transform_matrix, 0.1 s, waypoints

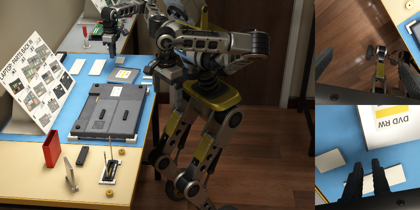R 202 -404 86, 0 0 -100, 77 64 0, 16. L 381 302 270, 0 0 -100, 0 -100 0, 110. Base. Camera 1094 1319 1054, -46 -70 -55, -82 57 -3
right matrix: -0.639 0.769 0.001 0.202 0.769 0.639 -0.003 -0.404 -0.003 -0.001 -1.000 0.086; gripper: 0.016
left matrix: 1.000 0.001 0.001 0.381 0.001 -1.000 0.000 0.302 0.001 0.000 -1.000 0.270; gripper: 0.110
base: 0.000 0.000 0.000

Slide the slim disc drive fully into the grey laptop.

right matrix: -0.640 0.769 0.000 0.205 0.769 0.640 -0.004 -0.407 -0.003 -0.003 -1.000 0.071
